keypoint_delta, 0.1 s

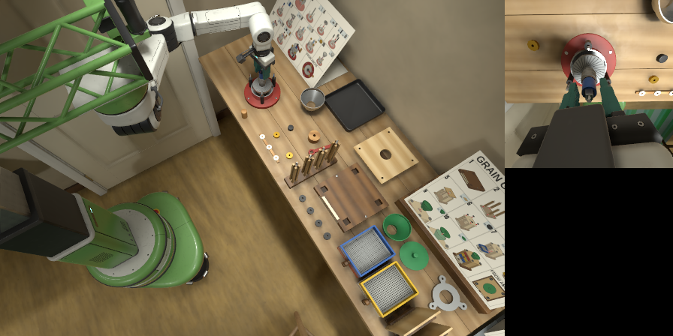R -5 1058 826, 0 100 0, 64 0 -77, 39. Base. Camera 1203, -4 93 37, 100 4 0

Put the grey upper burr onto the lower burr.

R500461498500501500500501500 B500500500
